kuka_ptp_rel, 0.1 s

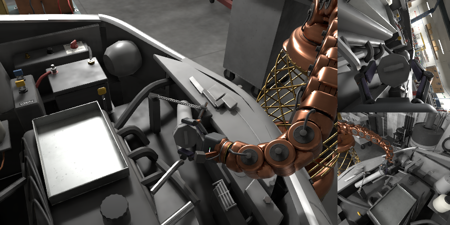R joints -50 33 8 5 -74 30 53, 742 150 223, 44 -88 -20, -28 -35 90, 86. Torso joints 602. Camera 1042 671 873, -32 -66 -68, -90 44 0

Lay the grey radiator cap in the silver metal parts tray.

PTP_REL {A1 -0.10, A2 -0.05, A3 0.07, A4 0.07, A5 -0.01, A6 -0.05, A7 0.16}
GRIP(61.6)
